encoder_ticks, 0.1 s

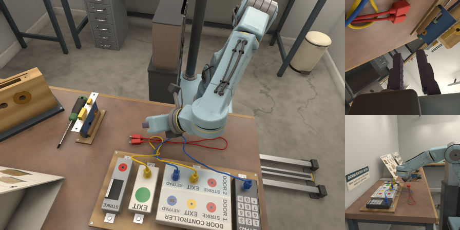R joints 74 20 -32 100 -69 84 -55, -153 -420 81, -76 21 -62, -59 -64 50, 20. Torso joints 314. Base. Camera -71 -793 598, -4 63 -78, 99 14 6
2889,2280,1686,3189,1268,3002,1422,20,314,0,0,2048

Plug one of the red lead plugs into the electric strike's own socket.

2893,2267,1696,3223,1254,2954,1368,20,314,0,0,2048
